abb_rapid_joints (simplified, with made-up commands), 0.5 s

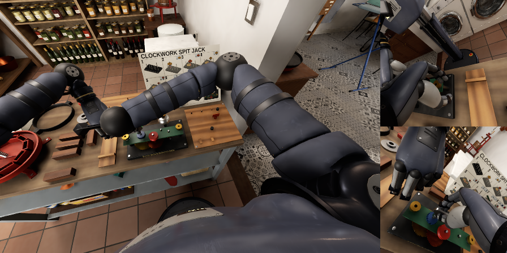R joints 90 1 -98 104 48 -94 107, 469 98 963, 7 -1 -100, 100 -5 7, 0, tips 17 40 124, 26 54 125, 9 56 125, -10 43 56, -22 42 51. L joints 79 38 -82 75 115 -108 -117, 495 219 953, 0 -1 -100, 93 37 -1, 34, tips 15 -22 124, 23 -71 126, 6 -71 125, -10 -40 66, -22 -40 59. Torso joints 700. Base. Camera 120 -21 1400, 55 -16 -82, -28 -96 0
T_ROB_R: MoveAbsJ [89.6,1.5,-98.4,104.4,48.4,-94.3,107.2], v10, fine, tool0;
T_ROB_R: g_MoveTo 0.0;
T_ROB_R: Set_thumb [16.5,40.2,123.9];
T_ROB_R: Set_index [25.9,54.4,124.6];
T_ROB_R: Set_middle [9.4,55.6,124.7];
T_ROB_R: Set_ring [-10.0,43.3,55.8];
T_ROB_R: Set_little [-21.7,41.5,51.2];
T_ROB_L: MoveAbsJ [79.5,38.2,-81.9,75.4,114.6,-108.0,-116.8], v10, fine, tool0;
T_ROB_L: g_MoveTo 34.0;
T_ROB_L: Set_thumb [15.3,-22.1,124.1];
T_ROB_L: Set_index [23.2,-71.0,125.6];
T_ROB_L: Set_middle [6.4,-71.2,125.0];
T_ROB_L: Set_ring [-10.0,-40.2,66.0];
T_ROB_L: Set_little [-21.6,-39.6,59.0];
Set_torso [699.7];
Set_base [0.0,0.0,0.0];

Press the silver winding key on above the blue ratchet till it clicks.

T_ROB_R: MoveAbsJ [89.2,-1.1,-98.4,101.9,49.6,-98.9,110.3], v30, fine, tool0;
T_ROB_R: Set_thumb [20.9,71.3,107.9];
T_ROB_R: Set_index [20.8,40.1,118.0];
T_ROB_R: Set_middle [4.5,38.8,114.8];
T_ROB_R: Set_ring [-10.3,42.7,55.9];
T_ROB_R: Set_little [-21.2,41.1,51.6];
T_ROB_L: g_MoveTo 34.1;
T_ROB_L: Set_thumb [15.2,-22.1,124.1];
T_ROB_L: Set_index [23.1,-71.6,125.7];
T_ROB_L: Set_middle [6.4,-71.1,125.1];
T_ROB_L: Set_ring [-10.0,-40.2,65.6];
T_ROB_L: Set_little [-21.0,-39.6,58.5];
